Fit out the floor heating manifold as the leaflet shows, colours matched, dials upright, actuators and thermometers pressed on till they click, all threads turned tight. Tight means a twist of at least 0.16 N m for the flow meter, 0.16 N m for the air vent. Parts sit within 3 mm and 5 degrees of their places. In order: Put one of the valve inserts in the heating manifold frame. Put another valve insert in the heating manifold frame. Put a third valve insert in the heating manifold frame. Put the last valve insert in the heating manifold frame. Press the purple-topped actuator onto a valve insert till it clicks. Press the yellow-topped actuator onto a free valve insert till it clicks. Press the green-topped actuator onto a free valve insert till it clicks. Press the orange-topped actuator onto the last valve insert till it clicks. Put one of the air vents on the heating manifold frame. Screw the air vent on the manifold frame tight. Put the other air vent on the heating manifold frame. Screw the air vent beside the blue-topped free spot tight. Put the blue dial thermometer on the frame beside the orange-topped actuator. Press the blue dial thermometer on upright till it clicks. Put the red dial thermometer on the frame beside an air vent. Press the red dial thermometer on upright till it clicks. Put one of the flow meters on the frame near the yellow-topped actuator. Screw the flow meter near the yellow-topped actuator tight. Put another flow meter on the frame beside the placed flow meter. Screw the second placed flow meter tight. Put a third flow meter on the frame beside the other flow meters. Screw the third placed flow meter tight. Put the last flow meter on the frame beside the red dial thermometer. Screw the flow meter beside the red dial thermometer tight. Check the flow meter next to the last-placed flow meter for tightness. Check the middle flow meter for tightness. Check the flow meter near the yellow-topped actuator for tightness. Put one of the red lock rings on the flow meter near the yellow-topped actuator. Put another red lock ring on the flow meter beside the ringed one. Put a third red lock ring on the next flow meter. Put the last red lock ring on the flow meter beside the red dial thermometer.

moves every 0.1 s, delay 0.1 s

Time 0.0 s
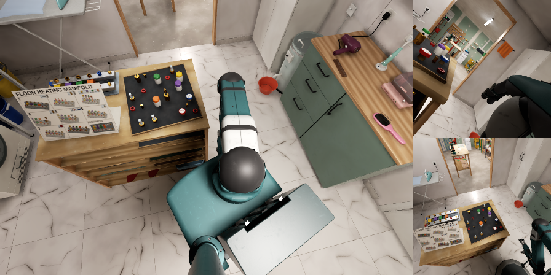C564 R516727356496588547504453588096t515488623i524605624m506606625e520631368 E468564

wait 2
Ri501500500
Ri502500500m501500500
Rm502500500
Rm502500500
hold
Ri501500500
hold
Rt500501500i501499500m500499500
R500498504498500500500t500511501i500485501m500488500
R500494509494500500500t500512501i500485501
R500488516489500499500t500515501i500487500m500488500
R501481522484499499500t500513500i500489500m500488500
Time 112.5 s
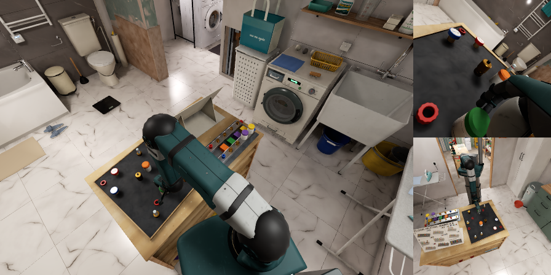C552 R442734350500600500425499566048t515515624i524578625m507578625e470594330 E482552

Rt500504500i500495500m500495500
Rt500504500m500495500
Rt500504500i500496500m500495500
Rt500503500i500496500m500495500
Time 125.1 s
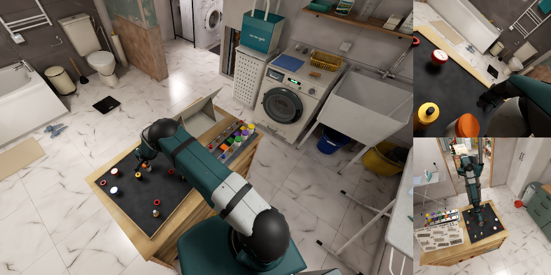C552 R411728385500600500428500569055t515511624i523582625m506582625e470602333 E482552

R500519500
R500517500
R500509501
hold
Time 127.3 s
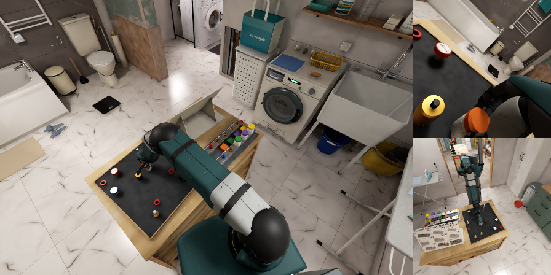C552 R414728385500600500428499570033t515522624i524571625m505570625e472601334 E482552

R545477502500506500500
R551483503500507500500
R554489504499508500500
R555493505499509499500
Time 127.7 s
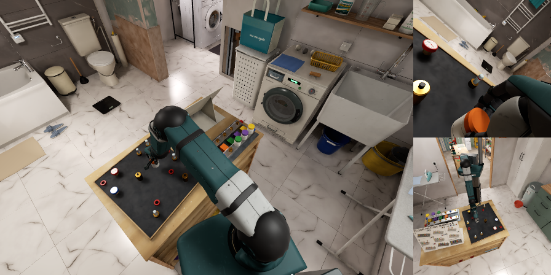C552 R433720386499600501435499576033t515522624i524571625m505571625e479588337 E482552

R556495507499509499500
R556495508500510500500
R556496509500510500500
R555496510500511500500
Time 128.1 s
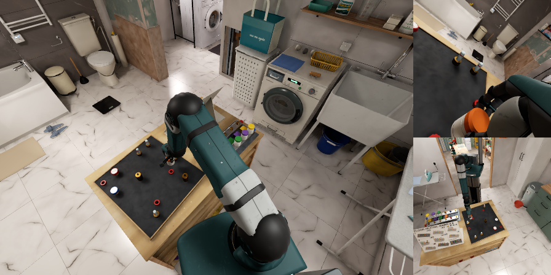C552 R452718389499600501445499584033t515522624i524571625m505571625e490583342 E482552

R555496511499511499500t502538485
R556495512499511499500
R556495512500511499500
R555495513500512500500
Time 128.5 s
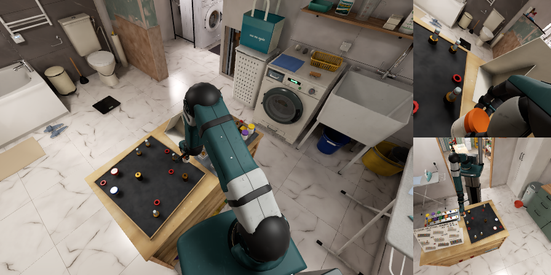C552 R477716394500600500461500592033t514522624i524571625m505571625e501579346 E482552

R555495514500512500500
R555495515500512500500
R554495516500512500500
R555495517500512500500
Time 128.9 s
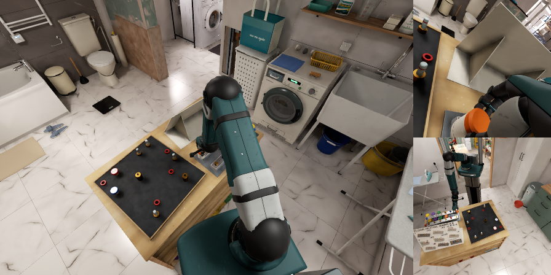C552 R496715399500600500475500597033t514522624i524571625m505571625e514577350 E482552

R555496518500512499500
R554496518500511499500
R553497519500511499500
R553497519500511500500
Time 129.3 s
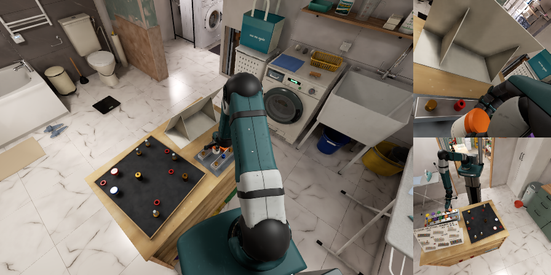C552 R519713408500600500494500600033t514522624i524571625m505571625e527577351 E482552

R546500517500510500500
R536502513500507500500
R522503508501504499500
R510502503
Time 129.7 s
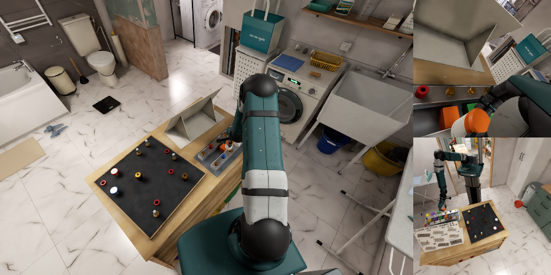C552 R534714413500600500505500600033t514522624i524571625m505571625e535579352 E482552

hold
hold
hold
R500500501
R500502501
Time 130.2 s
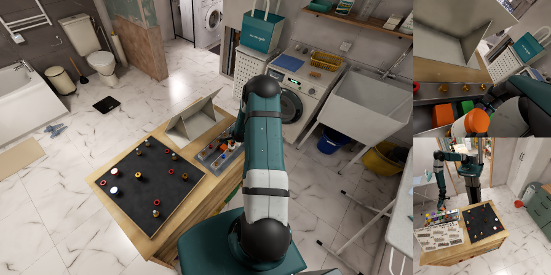C552 R535714414500600501505499600033t514522624i524571625m505571625e535579353 E482552

R499504501
R500505500
R500505500
R500505500
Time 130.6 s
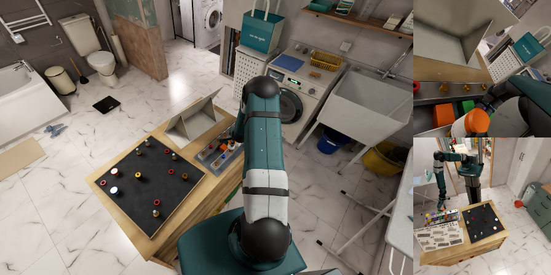C552 R535716414500600501505499600033t514522624i524571625m505571625e536581353 E482552

R499506500
R500506499
R500506500
R500505500500500500500
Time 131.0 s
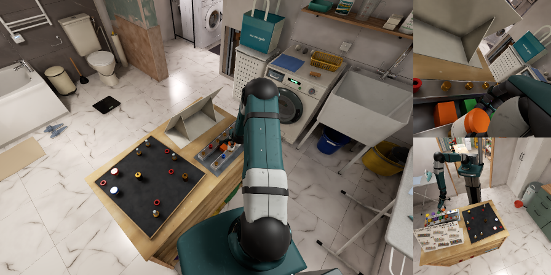C552 R535718414500600500505500600033t514522624i524571625m505571625e536583354 E482552

R500505500
R500505500
R500506500
R500506500
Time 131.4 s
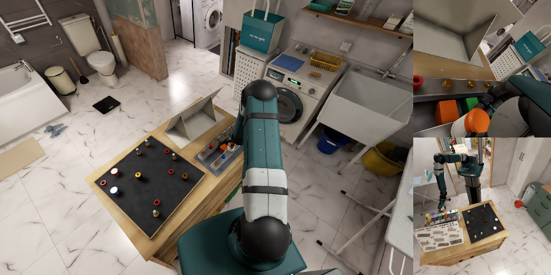C552 R535721414500600500505500600033t514522624i524571625m505571625e536585355 E482552

R500506499
R500506499
R500506500
R500505500
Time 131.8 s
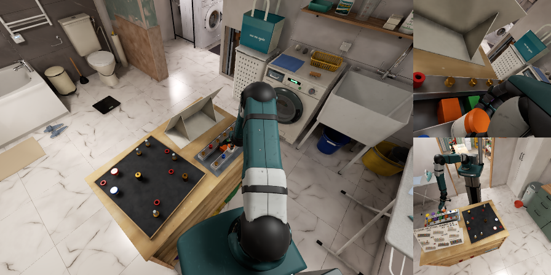C552 R534724414500600500505500600033t514522624i524571625m505571625e536588356 E482552

R500505500
R500506500
R500506500
R500509500
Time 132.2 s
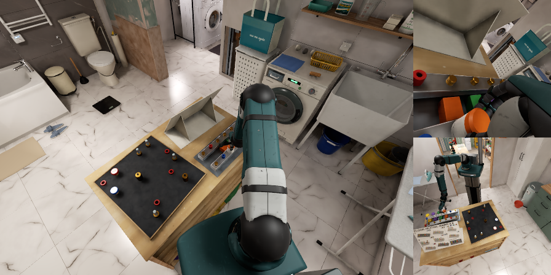C552 R534725414500600501505499600033t514522624i524571625m505571625e536589357 E482552

R500511500
R500513500t505538485
R501514500
R501501500
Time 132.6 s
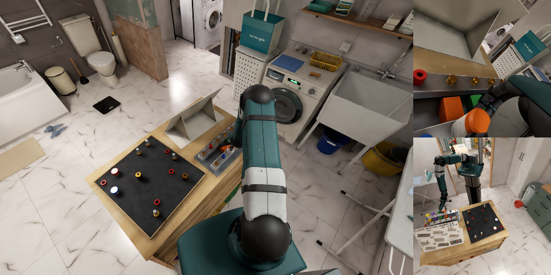C551 R534725415500600501505499600033t514522624i524570625m505570624e536590358 E482552

R500500500
hold
hold
hold
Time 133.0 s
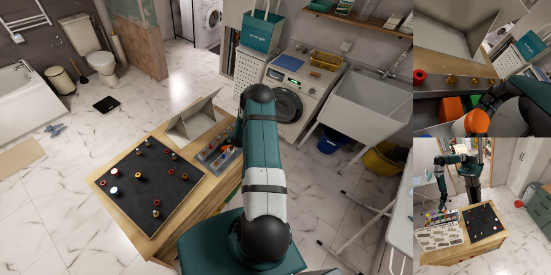C552 R534725414500600501504499600033t514521624i524570625m505570625e535589357 E482552

hold
R500500501
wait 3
Rt503525493i499489497m501489496
Rt500504500i500498500m500498500
Rt500498500i500502500m500502500
Rt500497500i500504500m499504500
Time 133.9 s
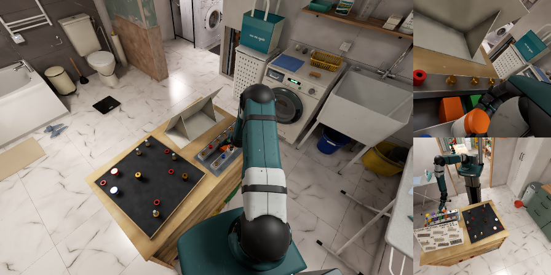C552 R534725414500600501504499600036t514519624i524570625m505570625e535589357 E482552

Rt500493499i500508500m500508500
Rt501492500i500510500m501510500
Rt501494500i500506500m501506500
Rt501499500m501503500
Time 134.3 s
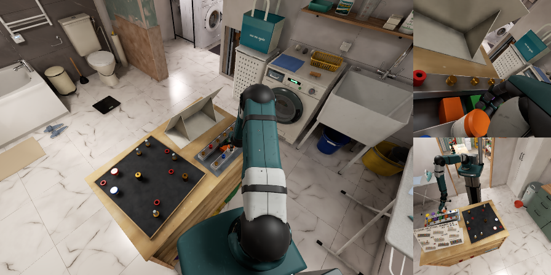C552 R534725414500600500505500600052t515512624i524579625m505579625e535589356 E482552

R500497499
R500488499t500502500
R501481498
R501478499
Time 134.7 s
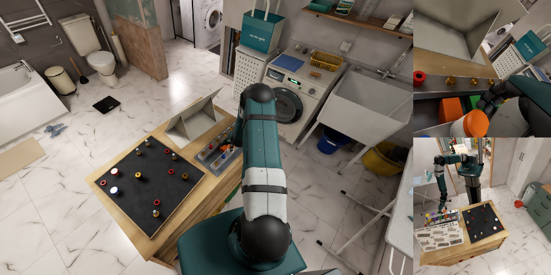C552 R534722414500600501505499600052t515513624i524580625m506580625e535585355 E482552

R500482499
hold
R500497500
hold
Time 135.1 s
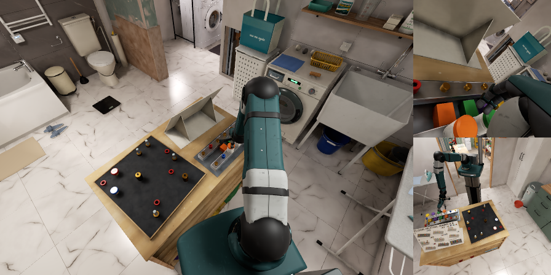C552 R534716414500600501505499600052t515513624i524580625m506580625e535581354 E482552

hold
Ri500501500
Rt500495501i499506501m500492497
Rt500487501i496515501m499478485
Rt500479500i495521500m499467466
